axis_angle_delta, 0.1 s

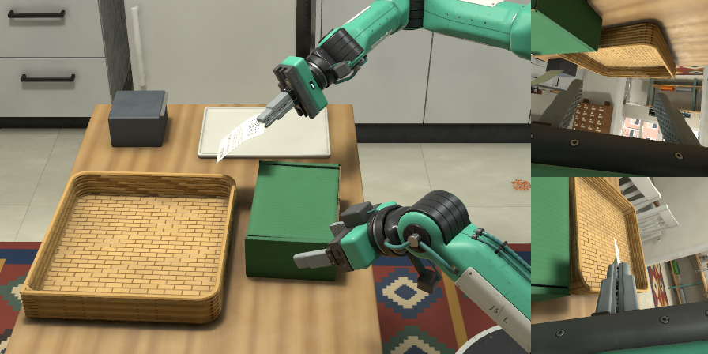R 680 -69 181, 70 63 -34, 45 -2 89, 0. L 599 322 202, 65 -51 -57, 62 78 0, 80. Base. Camera 674 1293 999, 0 -82 -57, -100 0 -1

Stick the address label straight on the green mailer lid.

right position: -3.0 4.2 0.1; rotation: -0.08 0.11 -0.99 0.5
left position: 0.0 0.0 0.0
base: 0.0 0.0 0.0
